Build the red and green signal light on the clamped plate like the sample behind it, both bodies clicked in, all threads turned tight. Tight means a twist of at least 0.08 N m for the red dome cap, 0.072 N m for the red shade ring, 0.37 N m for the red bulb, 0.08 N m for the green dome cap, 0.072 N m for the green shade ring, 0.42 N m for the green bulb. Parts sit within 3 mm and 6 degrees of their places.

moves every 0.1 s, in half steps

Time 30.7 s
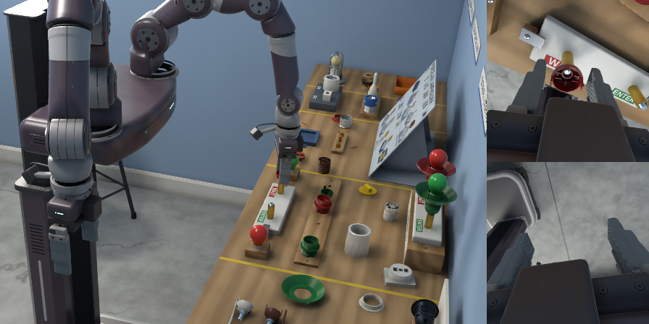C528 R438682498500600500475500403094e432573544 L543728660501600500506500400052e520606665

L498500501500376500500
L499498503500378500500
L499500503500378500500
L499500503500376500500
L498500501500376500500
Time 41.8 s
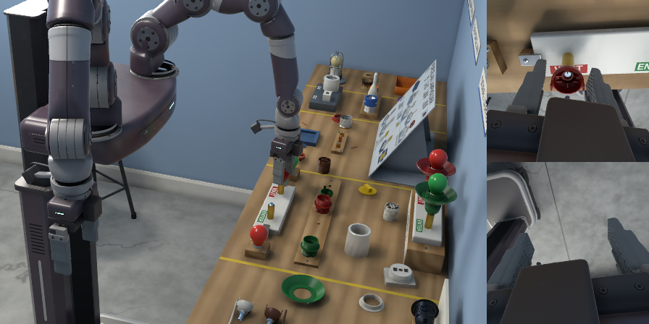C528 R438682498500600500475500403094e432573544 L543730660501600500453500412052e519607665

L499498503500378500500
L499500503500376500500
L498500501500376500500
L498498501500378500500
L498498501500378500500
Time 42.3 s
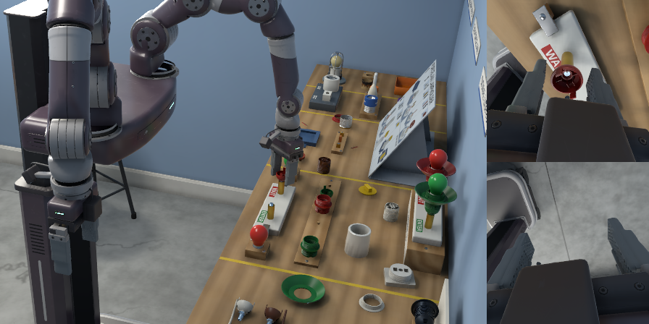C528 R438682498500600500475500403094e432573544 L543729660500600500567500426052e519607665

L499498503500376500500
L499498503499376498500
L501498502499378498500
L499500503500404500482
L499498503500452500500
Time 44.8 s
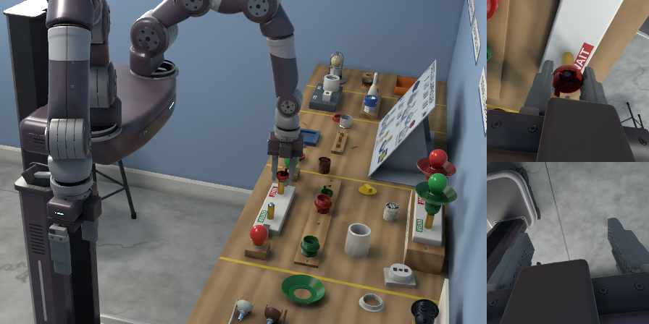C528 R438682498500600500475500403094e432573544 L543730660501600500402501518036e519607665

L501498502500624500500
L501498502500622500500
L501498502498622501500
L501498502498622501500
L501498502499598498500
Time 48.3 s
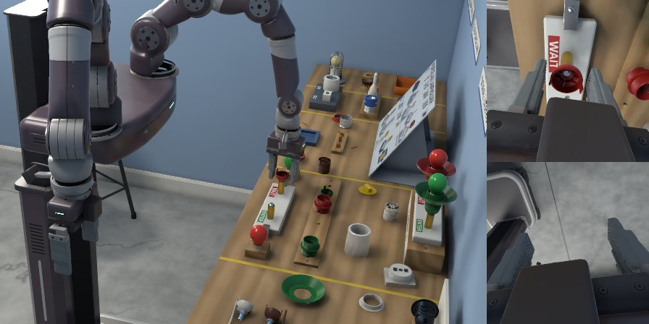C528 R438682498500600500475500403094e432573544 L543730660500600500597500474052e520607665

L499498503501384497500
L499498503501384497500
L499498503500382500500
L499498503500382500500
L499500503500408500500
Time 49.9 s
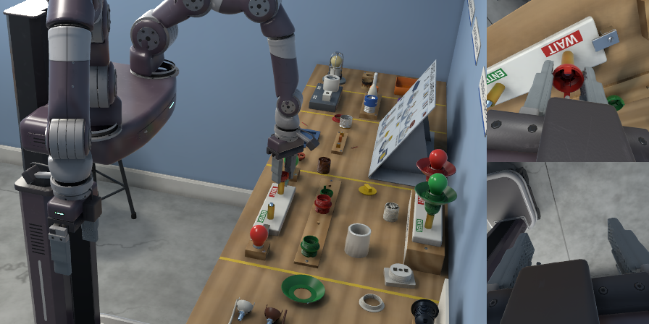C528 R438682498500600500475500403094e432573544 L543730660500600500578500563036e520607665

L499498503500612500500
L499498503498614501500
L499498503498616501500
L501498502500614500500
L501498504500614500500
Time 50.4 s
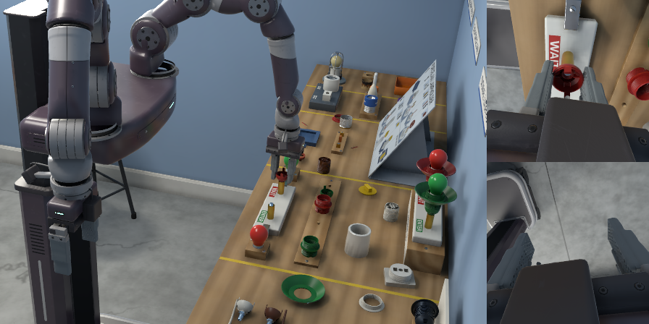C528 R438682498500600500475500403094e432573544 L543730660500600500594500465036e519607665

L501498502500614500500
L501500502498614501500
L501500502498614501500
L501500502500614500500
L501500502499616498500
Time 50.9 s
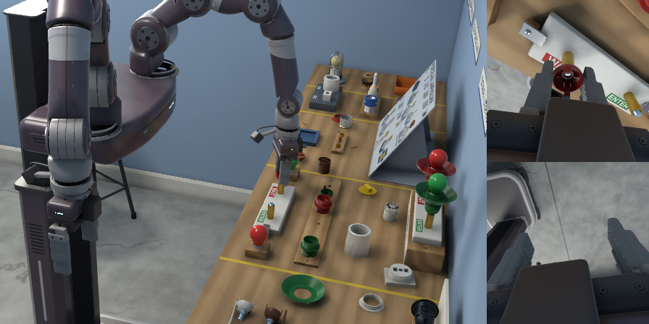C528 R438682498501600500475500403094e432573544 L543730660500600500507500400036e519607665

L503500501499616498500
L503500501500614500500
L503500501500614500500
L503500501498614501500
L501500502498614501500
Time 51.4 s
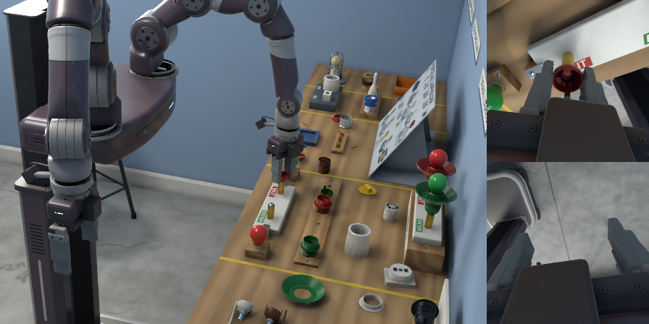C528 R438682498501600500475500403094e432573544 L543730660500600500417500444036e520607665

L501500502499614498500
L500498500499614498500
L500498500500614500500
L500498500500614500500
L500498500500616500500
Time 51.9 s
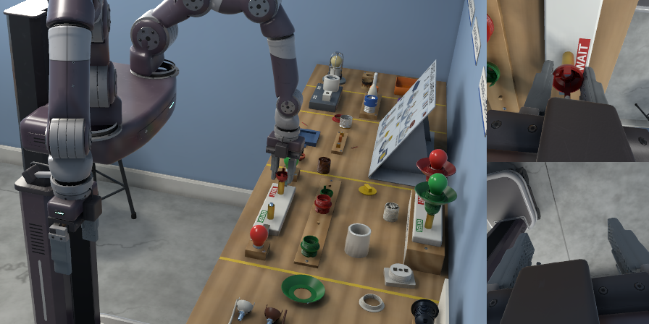C528 R438682498500600500475500403094e432573544 L543730660500600500410500543036e519607665

L500498500498614501500
L500498500498606501500
L500498500499592498500
L501498502499580498500
L500498500500576500500
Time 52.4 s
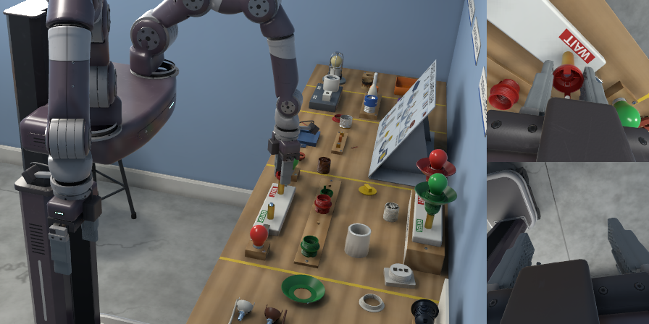C528 R438682498500600500475500403094e432573544 L543730660500600500475500597036e519607665

L500498500498558501500
L500498500498528501500
hold
L501498502499500498500
L501498502499500498500
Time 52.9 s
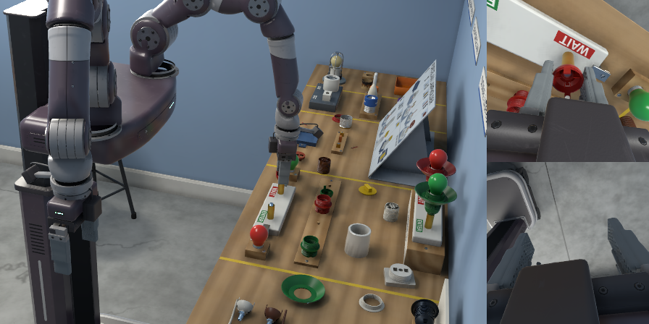C528 R438682498500600500475500403094e432573544 L543730660500600500494500600036e519607665

hold
L501498502500500500520
hold
hold
L496500501
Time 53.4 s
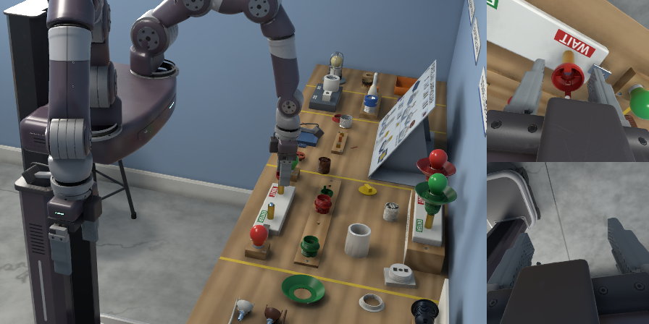C528 R438682498500600500475500403094e432573544 L543730660500600500495500600056e519607665

hold
hold
hold
L499468503
L503438501500492500500
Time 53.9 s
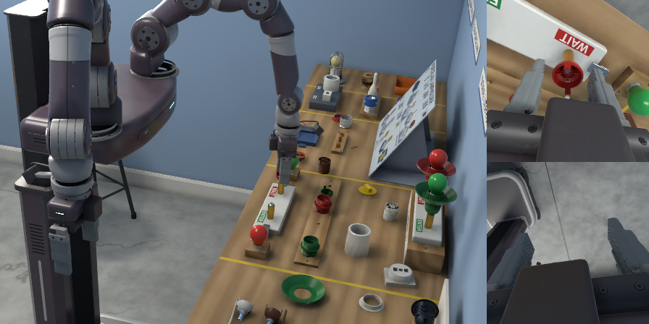C528 R438682498500600500475500403094e432573544 L543726660500600500494500600056e519606665

L520432501500452500500
L537446503500408500500
L559472503500386500500
L574496503500382500500
L577516504500382500500
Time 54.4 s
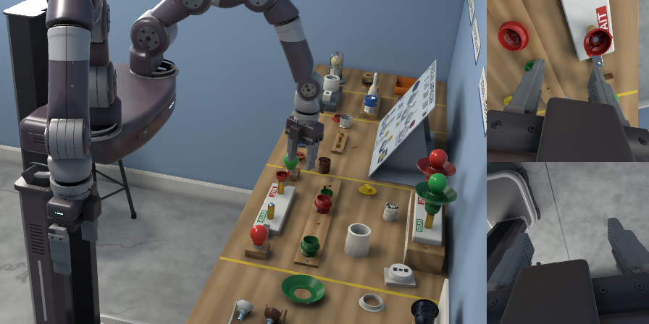C528 R438682498501600500475500403094e432573544 L557718660500600500420501560056e519601667

L576524503500382500500
L572530502500382500500
L565538502502382499500
L553552503501382497500
L537560503501392497500
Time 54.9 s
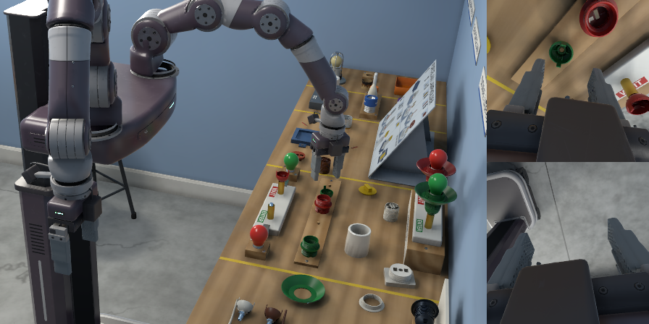C528 R438682498501600500475500403094e432573544 L573727661500600500405500468056e527618668

L518540502499432498500
L505514502499474498500
hold
hold
L500504500500456500500
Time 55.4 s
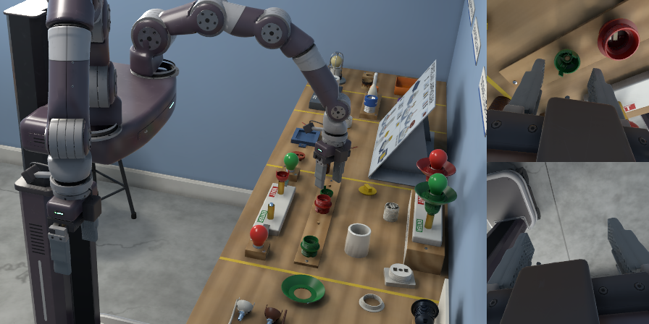C528 R438682498501600500475500403094e432573544 L575732661500600500421500439056e528624668

L501508502500410500500
L499510503502390499500
L499506503502390499500
L498506501499390498500
L499510503499398498500
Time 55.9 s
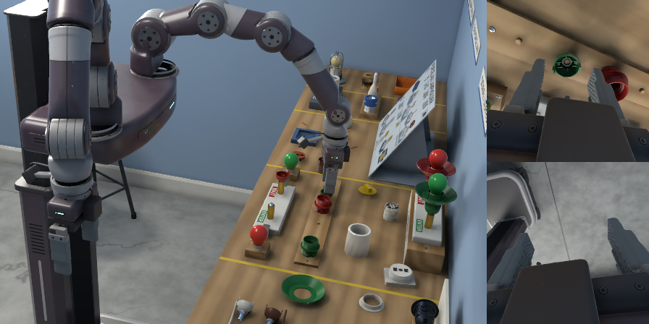C528 R438682498500600500475500403094e432573544 L576735661501600500507500400056e528626668

L497530503500434500500
L497548503
L499540503
L501518502
L500504500
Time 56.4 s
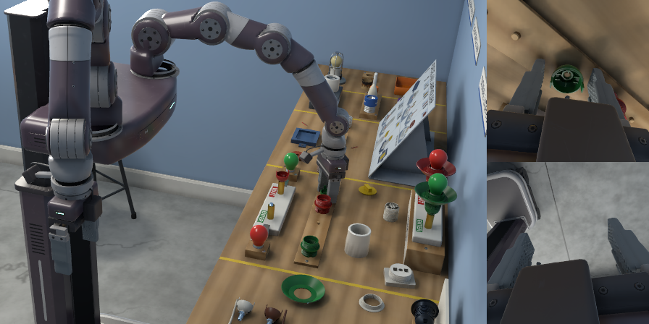C528 R438682498500600500475500403094e432573544 L576743661500600500527500404056e529634668

hold
hold
hold
L499496503
L499494503500500500475
hold
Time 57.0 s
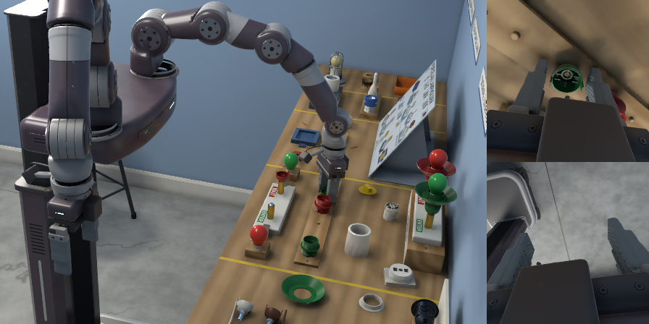C528 R438682498500600500475500403094e432573544 L576742661500600500526500404036e529634668

hold
hold
L498494501500500500492
L498474501
L496450500500492500500
L480436488500456500500
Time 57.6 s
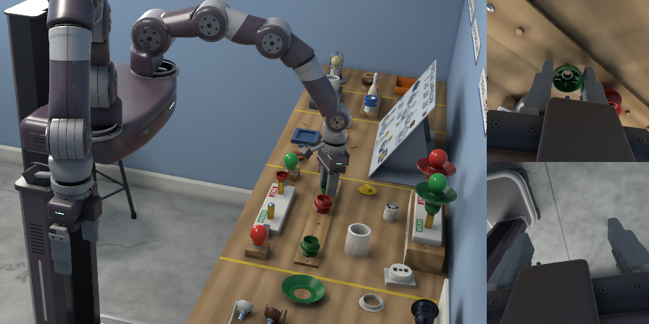C528 R438682498500600500475500403094e432573544 L576737661501600500528500404036e528629668

L461436472500418500500
L445450459500402500500
L434466451499400503500
L430480446499402503500
L427486445500402500500
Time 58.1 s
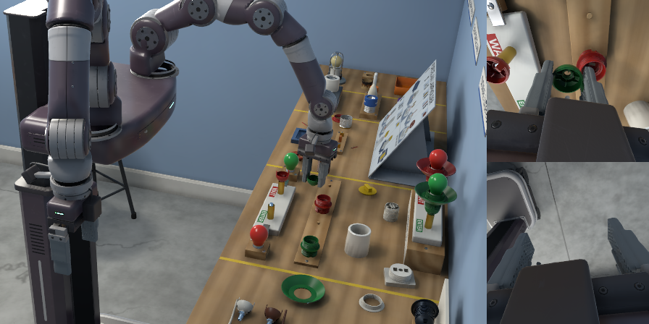C528 R438682498500600500475500403094e432573544 L562726650500600500589500455036e522612660

L427490445500404500500
L427492445498406501500
L427494445498406501500
Re500502500 L428494447500406500500e474478454
L428498447501408502500
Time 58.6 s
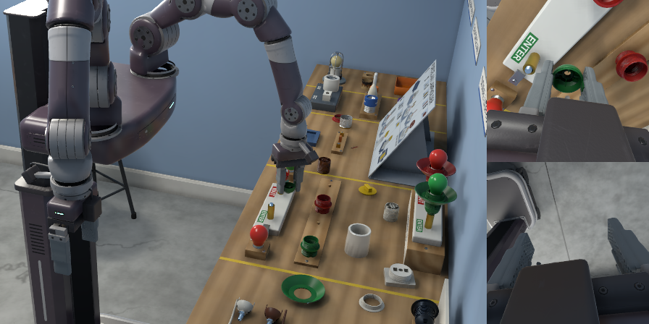C528 R438682498500600500475500403094e432573544 L543724635501600500592499539036e514605649

L433502449498414501500
L458502469498444501500
L484498491
L498498501
hold
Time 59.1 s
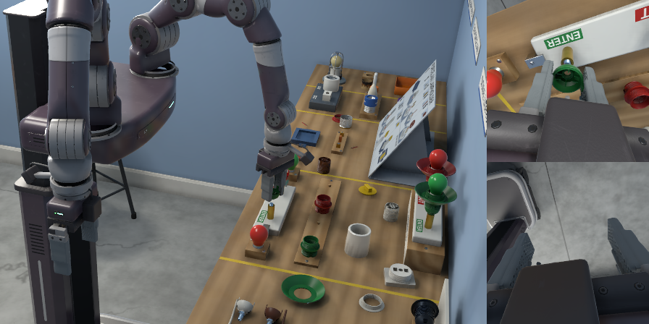C528 R438682498500600500475500403094e432573544 L534724627500600500568500573036e510604643

hold
hold
Re500508504 L496506501
L496514501
L496516501
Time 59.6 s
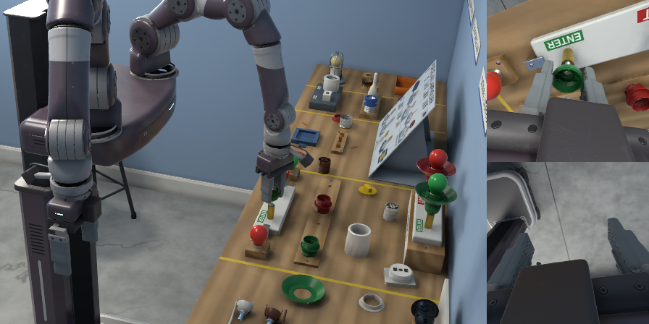C528 R438682498501600500475500403094e432574545 L534726627500600500569500573036e510605642

L501512502
L499512503
L499508503499500498500
hold
hold
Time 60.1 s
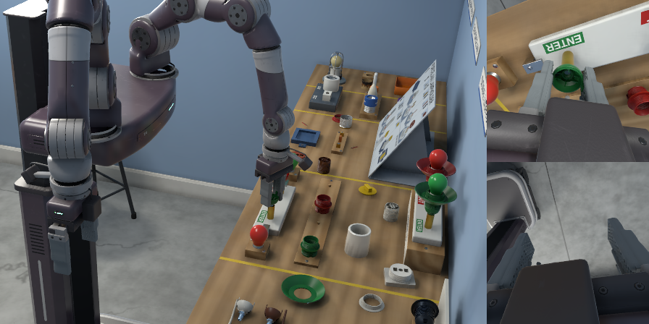C528 R438682498501600500475500403094e432574545 L534728627501600499569500573036e511607642

hold
L500502500500550500500
L501502502500600500500
L501504502500622500500
L500504500500624500500
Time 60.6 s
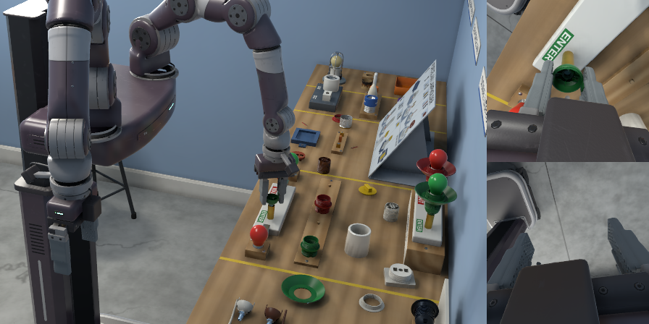C528 R438682498501600500475500403094e432574545 L534729627500600499599500514036e511607642

L500504500500624500500
L500504500500624500500
L500504500500624500500
L500504500500626500500
L500504500500626500500
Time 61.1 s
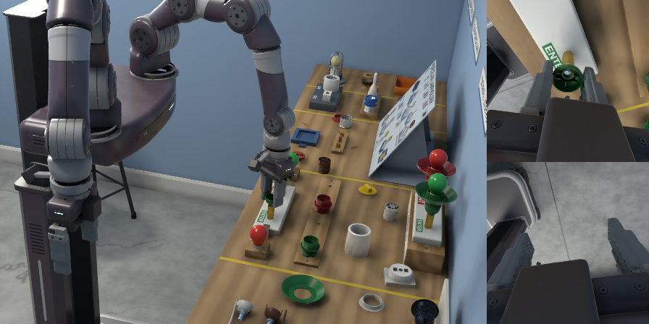C528 R438682498501600500475500403094e432574545 L534729627500600500555500417036e511608642

L500504500498624501500
L498504501498624501500
L498504501500624500500
L498504501500624500500
L498504501498624501500
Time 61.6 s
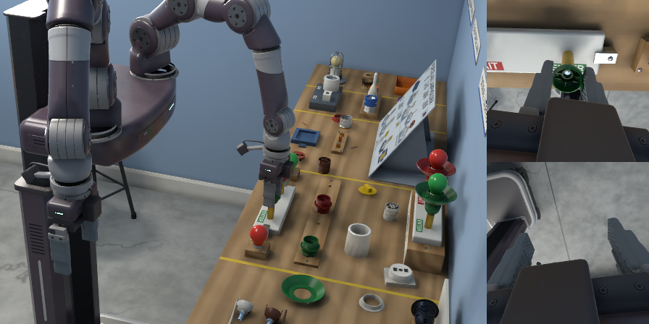C528 R438682498501600500475500403094e432574545 L534729627501600500459500409036e510608642

L498504501498626501500
L498504501498626501500
L498504501498624501500
L498504501498624501500
L498504501500626500500
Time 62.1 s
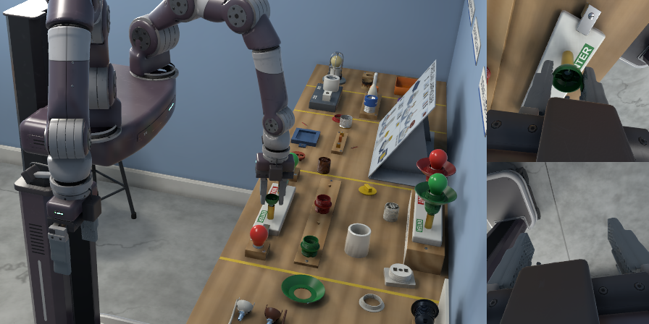C528 R438682498501600500475500403094e432574545 L534729627501600500400501509036e510608642

L498504501500626500500
L499504503500624500500
L499504503500624500500
L499502503501624502500
L499500503500624500500
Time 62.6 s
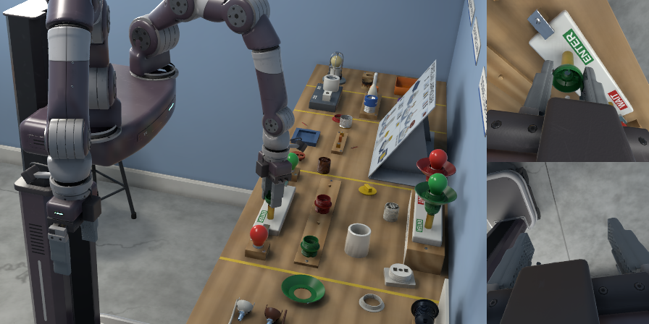C528 R438682498501600500475500403094e432574545 L534729627501600499464501593036e510608642

L499496503500624500500
L499492503500616500500
L501492502500574500500
L500492500500528500500
hold
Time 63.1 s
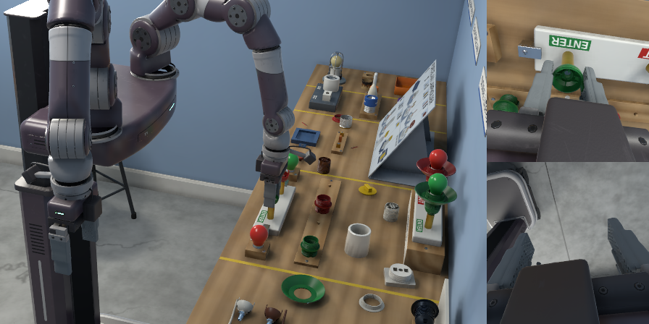C528 R438682498500600500475500403094e432574545 L534729627500600499530501595036e510607642

hold
L500492500500500500516
hold
hold
hold
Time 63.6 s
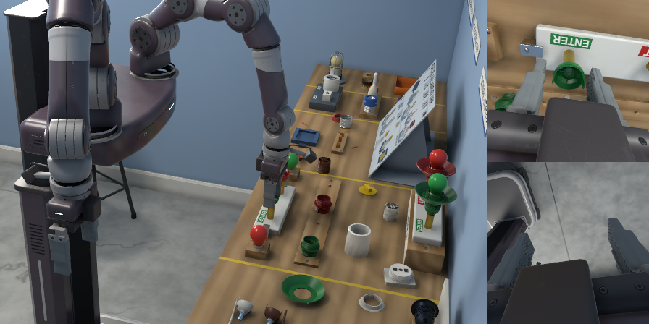C528 R438682498501600500475500403094e432574545 L534728627501600499530501595052e510607642

L498500505500492500500
L498500505500450500500
L499500503500404500500
L499500503500382500500
L499498503500378500500
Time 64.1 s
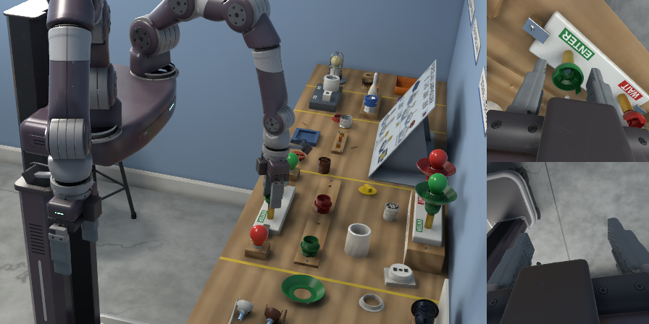C528 R438682498501600500475500403094e432574545 L534728627501600499463501593052e510607642

L499498503500376500500
L498500501500378500500
L498500501500378500500
L499500503500378500500
L499500503500376500500
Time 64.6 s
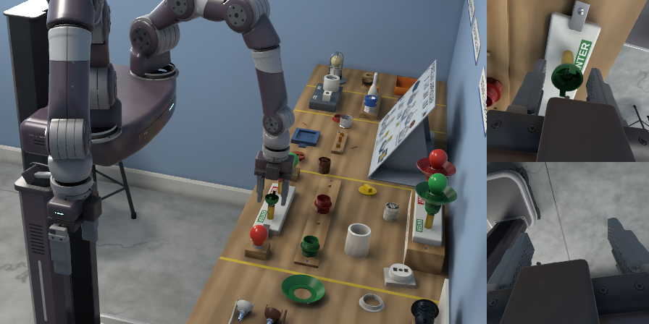C528 R438682498500600500475500403094e432574545 L534728627501600499400501508052e510607642

L499500503500376500500
L499498503500376500500
L499498503500378500500
L499500503500378500500
L498500501498376501500
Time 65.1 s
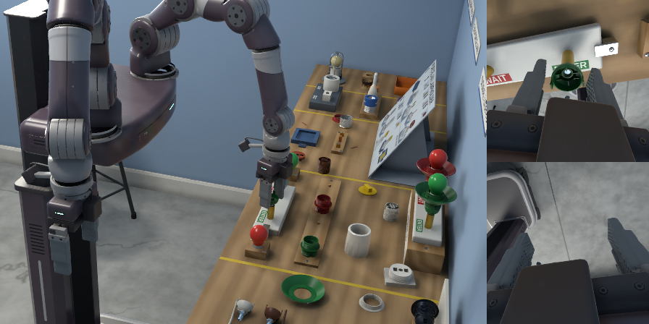C528 R438682498501600500475500403094e432574545 L534729627501600500450500413052e510607642

L498500501498376501500
L499498503500378500500
L499500503500378500500
L499500503500376500500
L499500503500376500500
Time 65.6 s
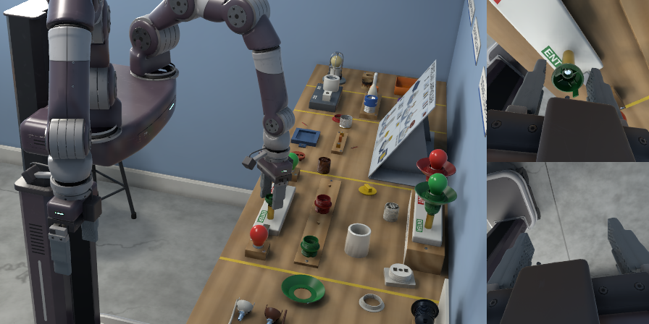C528 R438682498501600500475500403094e432574545 L534729627500600500547500412052e510608642

L501498502500378500500
L500498500500378500500
L498500501500386500482
L499500503499426498500
hold
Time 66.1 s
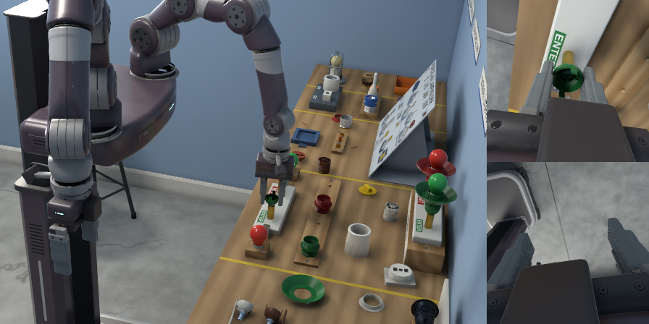C528 R438682498501600500475500403094e432574545 L534729627501600499600499492036e510608642

L499498503500496500500
L499498503500508500500
L499498503500550500500
L499498503500596500500
L499498503500620500500
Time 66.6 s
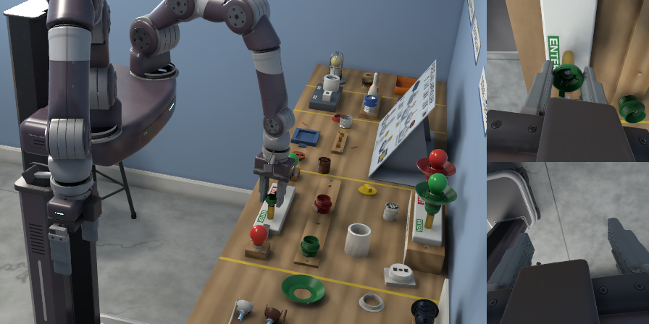C528 R438682498501600500475500403094e432574545 L534729627500600500586500448036e510608642

L499498503500622500500
L499498503500622500500
L499498503500624500500
L499498503500624500500
L501498502500624500500
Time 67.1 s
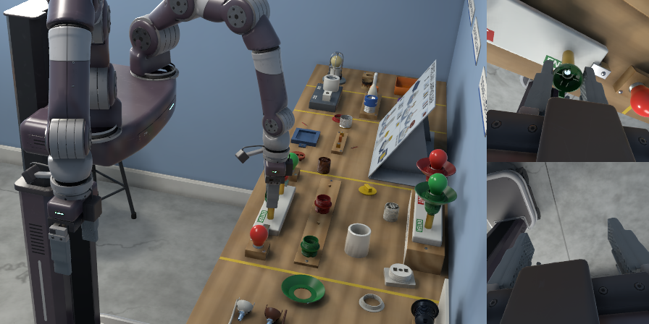C528 R438682498500600500475500403094e432574545 L534729627501600500491500400036e510608642

L501498502500624500500
L500498500498622501500
L500498500500622500500
L500498500500624500500
L500500500500624500500
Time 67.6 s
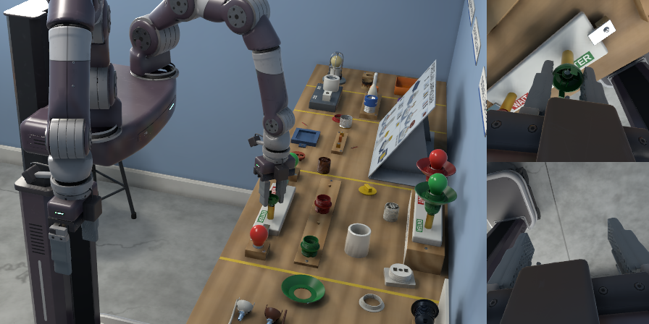C528 R438682498500600500475500403094e432574545 L534729627500600500406500465036e510608642

L498500501500622500500
L498500501500622500500
L498500501498624501500
L498500501498624501500
L498500501500624500500
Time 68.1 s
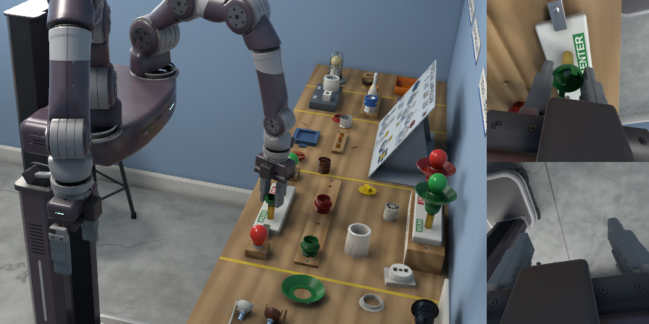C528 R438682498500600500475500403094e432574545 L534729627500600500428500569036e510608642

L498500501499622498500
L498500501498622501500
L498500501498624501500
L498500501500616500500
L498500501499574498500
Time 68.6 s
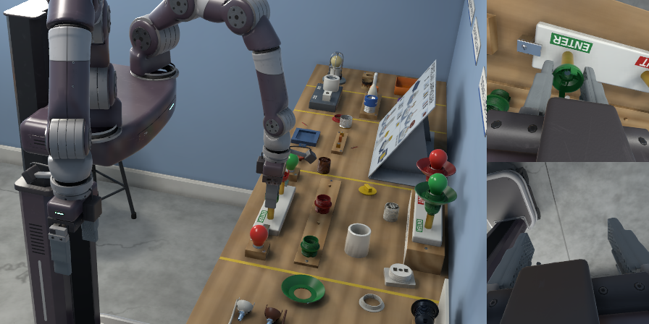C528 R438682498500600500475500403094e432574545 L534729627500600500526500597036e510608642

hold
hold
hold
L498498501500500500516
hold
hold
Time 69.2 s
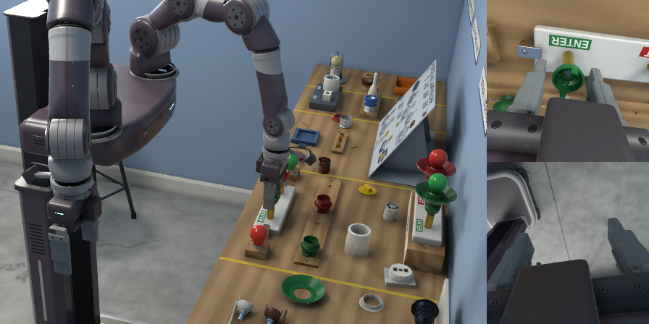C528 R438682498500600500475500403094e432574545 L534729627501600500531500595052e510608642

L497500503
L498500505498472501500
L499498503498424501500
L499498503500390500500
L499498503500380500500
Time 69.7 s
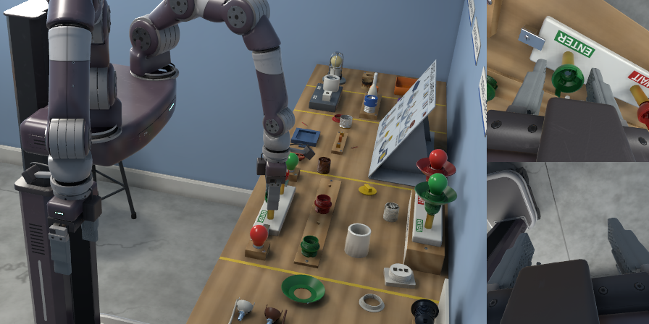C528 R438682498500600500475500403094e432574545 L534729627500600499496501600052e510608642

L499498503500378500500
L499498503500376500500
L499500503500376500500
L499500503500378500500
L498498501500378500500
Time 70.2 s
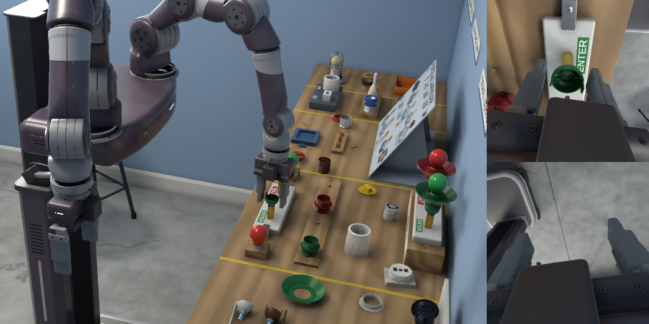C528 R438682498501600500475500403094e432574545 L534729627501600499404501530052e510608642

L498498501500376500500
L499498503500376500500
L499498503500378500500
L499498503500378500500
Re500502500 L499498503500376500500e507498495
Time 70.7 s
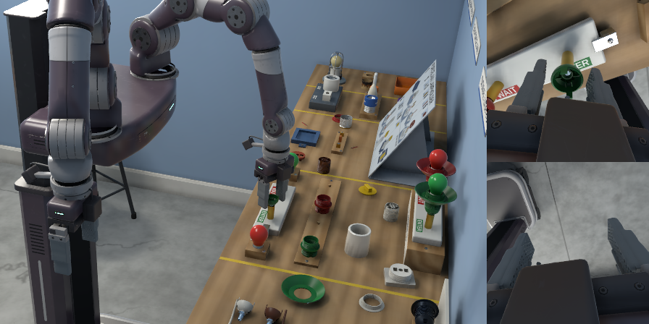C528 R438682498500600500475500403094e432574545 L534729627501600500432500427052e510608642

L499500503500376500500
L498500501500376500500
L498498501500378500500
L499498503500378500500
L499498503499378498500
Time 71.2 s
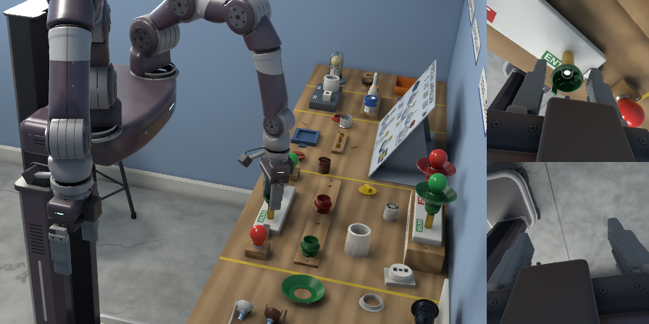C528 R438682498501600500475500403094e432574545 L534729627500600500536500407052e511608642

L499498503499376498500
L499498503500376500500
L499498503500378500500
L499498503500404500483
L498498501499452498500
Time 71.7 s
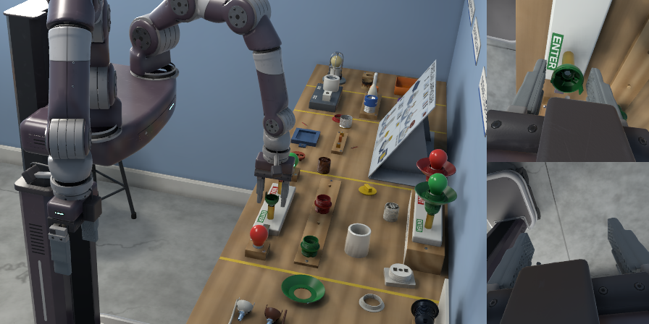C528 R438682498500600500475500403094e432574545 L534729627500600500598500479052e510608642

hold
L498500501500500500497
hold
hold
L499500503498528501500
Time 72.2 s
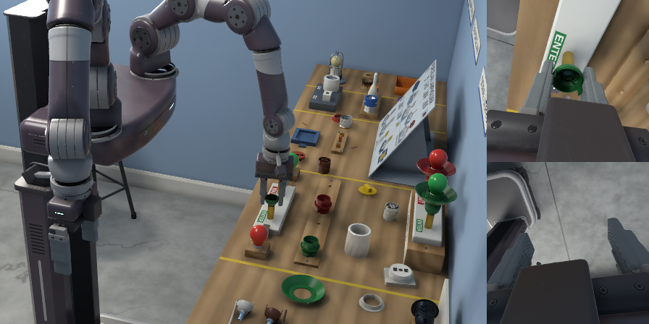C528 R438682498501600500475500403094e432574545 L534729627500600500599500490036e510608642

L499500503498574501500
L499500503500610500500
L499500503500622500500
L498500501500622500500
L498500501500622500500
